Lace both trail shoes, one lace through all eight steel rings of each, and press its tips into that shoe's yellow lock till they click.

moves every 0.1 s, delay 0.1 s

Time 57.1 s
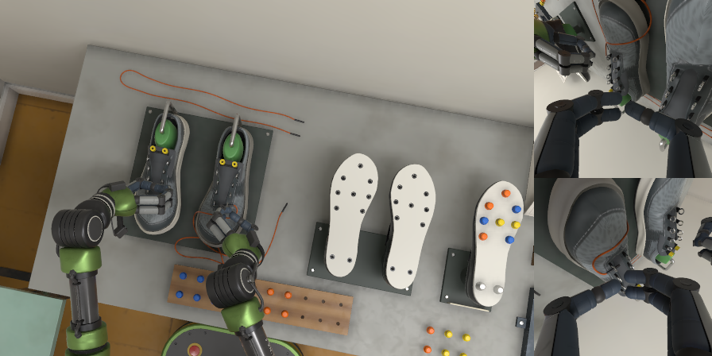C582 R478831278468555577434429524004t500489630i512510631m488510631e517792159 L446821289581553525443564551003t500511630i512490631m488491631e414792180

R503504499490537534500
R503503499488537533500
R502503499486538533500
R502502499485538532500
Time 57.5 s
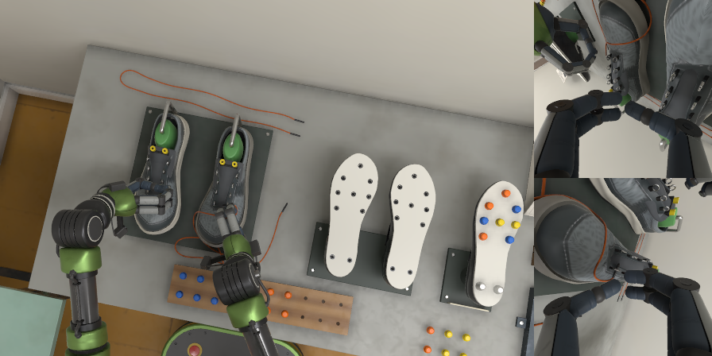C582 R479833278482555582484417553004t500489630i512510631m488510631e517792161 L446821289581553525443564551003t500511630i512490631m488491631e414792180

R503503500482538530500
R503502500481538529500
R503502501478538527500
R503502501476536525500
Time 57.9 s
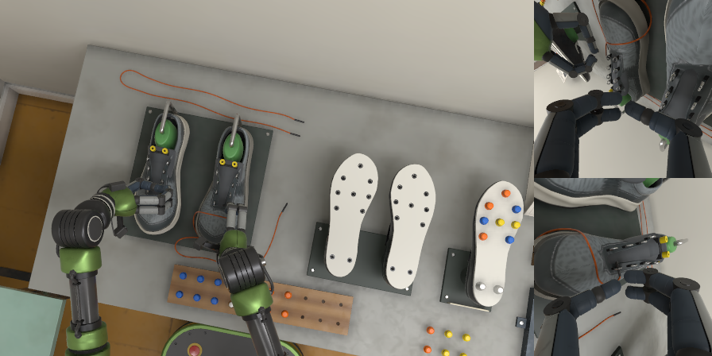C582 R480834278496568573539434564004t500489630i512510631m488510631e516790167 L446821289581553525443564551003t500511630i512490631m488491631e414792180

R503504503478531521500
R502507504482524516500
R502510505488515510500
R501511506
